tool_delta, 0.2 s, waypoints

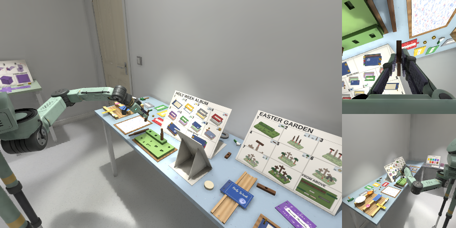R -163 500 946, 46 76 46, -49 -22 84, 13. Base. Camera 1439, 1 46 89, 100 -2 0

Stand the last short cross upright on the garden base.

R500500501500500500487 B477486500
